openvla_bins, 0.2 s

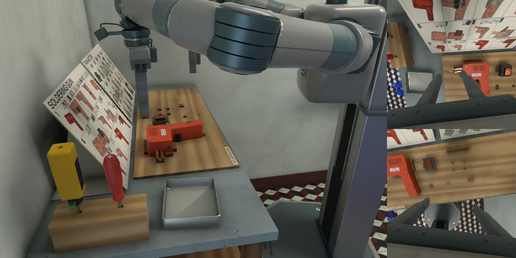R 7 -248 1123, 3 90 43, 13 -43 89, 128. L -135 -59 783, 2 91 42, -24 -41 88, 58. Base. Camera 475, -3 -90 -43

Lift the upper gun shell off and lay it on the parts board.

128 128 128 128 128 128 255 144 128 169 127 127 127 115 128 128 128
